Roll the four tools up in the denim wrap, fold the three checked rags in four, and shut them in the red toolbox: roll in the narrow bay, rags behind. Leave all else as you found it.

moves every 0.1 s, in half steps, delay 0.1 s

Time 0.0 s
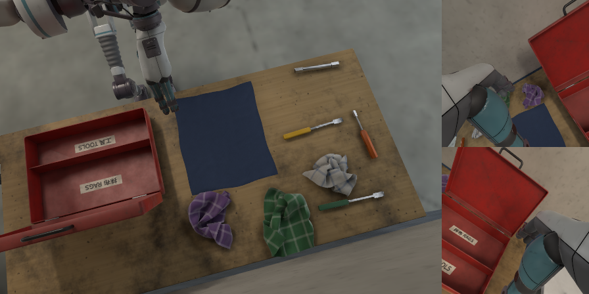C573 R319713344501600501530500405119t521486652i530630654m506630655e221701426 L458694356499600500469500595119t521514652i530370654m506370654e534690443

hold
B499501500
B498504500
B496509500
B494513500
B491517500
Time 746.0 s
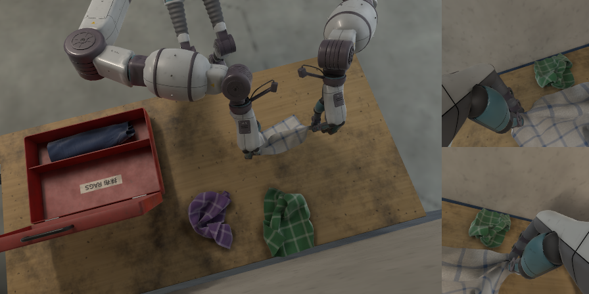C573 R523755333520598499496500400000t521550654i529568655m506563655e399707389 L574756349482598491458500591000t522453654i531437655m506438654e620743476

R477410470500490507500 L477410470505506493500e468444448
R478412468500490507500 L478410468503506492500e465442449
R480410469500490507500 L480410469502506494500e464442453
R480418472498492506500 L480420472502506494500e465450459
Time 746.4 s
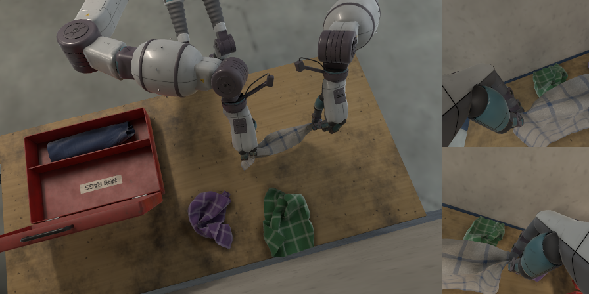C573 R518737327515599501504500400000t521550654i529568655m506563655e399699391 L570738344486599495462500592000t522453654i531437655m506438654e614732465

R484430474499494504500 L484430474502504494500e468452466
R488452482499496504500 L488452482501502496500
R494470488 L494468488499502497500
R498486496499498502500 L499486494
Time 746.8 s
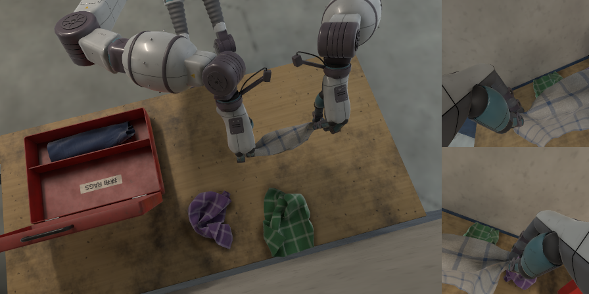C573 R514722322511599501509500400000t521550654i529568655m506563655e401694393 L567723339489599496465500594000t522453654i531437655m506438654e607722458

hold
hold
hold
hold
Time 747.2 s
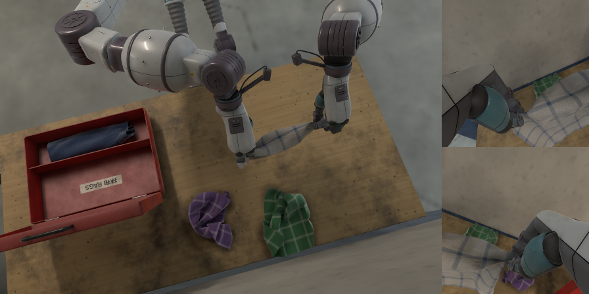C573 R514721322510599501509500400000t521550654i529568655m506563655e401693393 L567721338490599496466500594000t522453654i531437655m506438654e606721457

hold
hold
hold
hold
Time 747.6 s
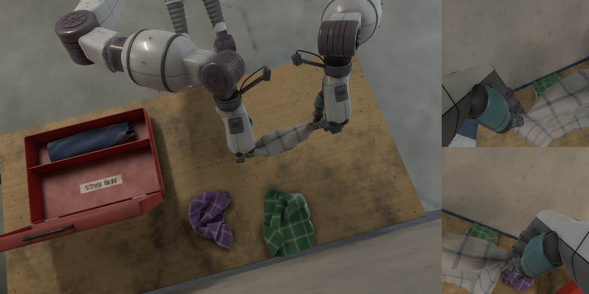C573 R514721322510599501509500400000t521550654i529568655m506563655e401693393 L567721338490599496466500594000t522453654i531437655m506438654e606721457

hold
hold
hold
hold
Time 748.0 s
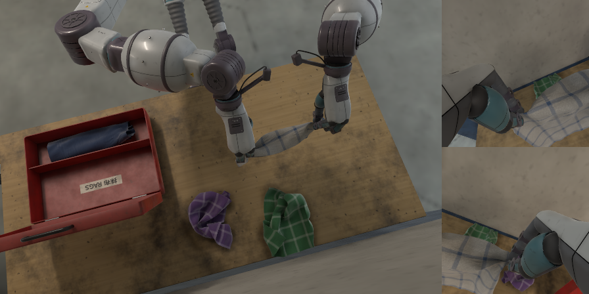C573 R514721322510599501509500400000t521550654i529568655m506563655e401693393 L567721338490599496466500594000t522453654i531437655m506438654e606721457

hold
hold
hold
hold
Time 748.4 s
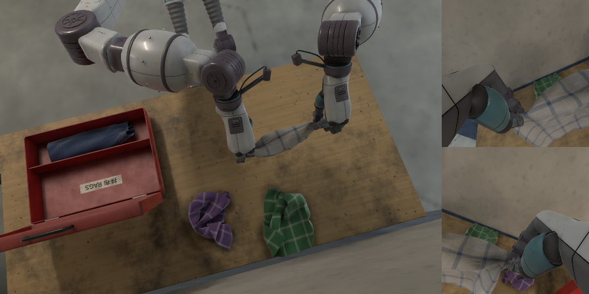C573 R514721322510599501509500400000t521550654i529568655m506563655e401693393 L567721338490599496465500594000t522453654i531437655m506438654e606721457

hold
hold
hold
hold
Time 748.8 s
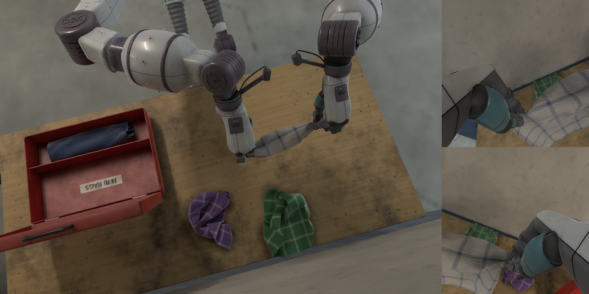C573 R514721322510599501509500400000t521550654i529568655m506563655e401693393 L567721338490599496466500594000t522453654i531437655m506438654e606721457

hold
hold
hold
hold
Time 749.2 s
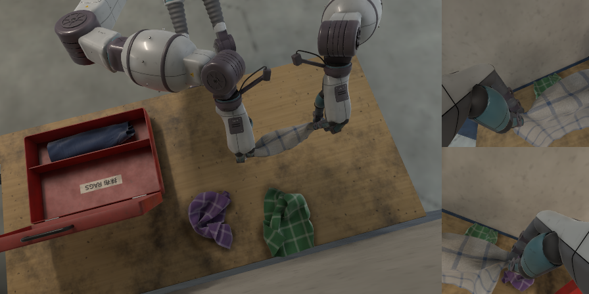C573 R514721322510599501509500400000t521550654i529568655m506563655e401693393 L567721338490599496466500594000t522453654i531437655m506438654e606721457

hold
hold
hold
hold
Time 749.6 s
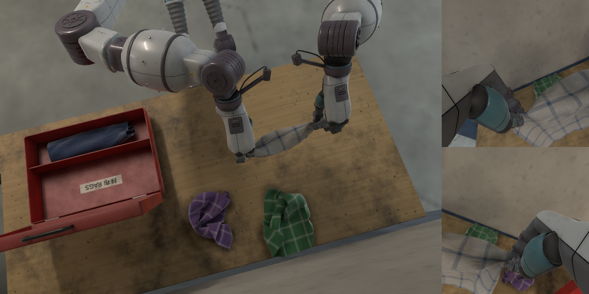C573 R514721322510599501509500400000t521550654i529568655m506563655e401693393 L567721338490599496466500594000t522453654i531437655m506438654e606721457

hold
hold
hold
hold
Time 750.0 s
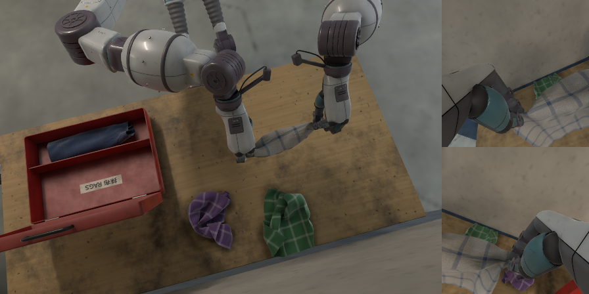C573 R514721322510599501509500400000t521550654i529568655m506563655e401693393 L567721338490599496466500594000t522453654i531437655m506438654e606721457

hold
hold
hold
hold
